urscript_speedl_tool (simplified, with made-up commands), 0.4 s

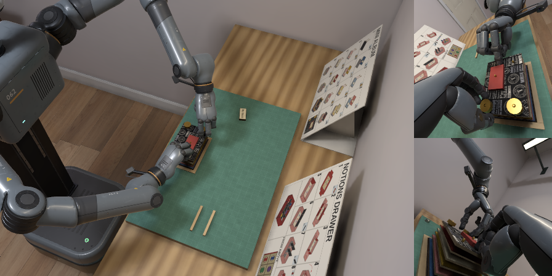R -68 1115 759, 54 59 60, 40 -81 44, 0, tips 23 44 80, 23 37 119, 6 44 75, -13 41 66. L -12 1111 853, 0 100 1, -19 -1 98, 28, tips 17 -25 124, 26 -69 125, 6 -69 125, -13 -40 66. Base. Camera 1205, 0 81 59, 100 0 0

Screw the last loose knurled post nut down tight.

right: speedl(in_tool([0.000, 0.000, 0.000, 0.00, 0.00, 0.00]), a=5)
right: rq_move(254)
right: set_thumb([0.000, 0.000, 0.000])
right: set_index([0.000, 0.000, 0.000])
right: set_middle([0.000, 0.000, 0.000])
right: set_ring([0.000, 0.000, 0.000])
left: speedl(in_tool([0.003, -0.002, -0.001, 0.00, 0.00, -0.92]), a=5)
left: rq_move(181)
left: set_thumb([0.000, 0.000, 0.000])
left: set_index([0.000, 0.000, 0.000])
left: set_middle([0.000, 0.000, 0.000])
left: set_ring([0.000, 0.000, 0.000])
set_base([0.000, 0.000, 0.000])
